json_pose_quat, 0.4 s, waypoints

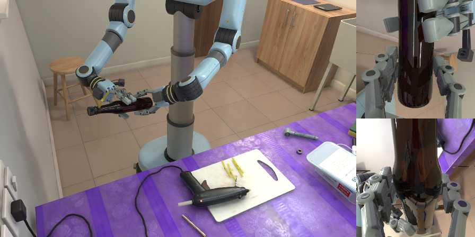R 508 59 951, 14 96 -25, 13 -27 -95, 63. L 453 58 937, 20 -85 -48, -42 -52 74, 49. Camera 1115 600 1527, -69 -38 -61, -50 87 2
{"right": {"position": [0.508, 0.059, 0.951], "rotation": [0.606, -0.790, -0.012, -0.095], "gripper": 0.063}, "left": {"position": [0.453, 0.058, 0.937], "rotation": [0.470, 0.849, -0.142, 0.194], "gripper": 0.049}}

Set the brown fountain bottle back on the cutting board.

{"right": {"position": [0.508, 0.058, 0.951], "rotation": [0.606, -0.790, -0.012, -0.094], "gripper": 0.084}, "left": {"rotation": [0.469, 0.850, -0.142, 0.194], "gripper": 0.044}}
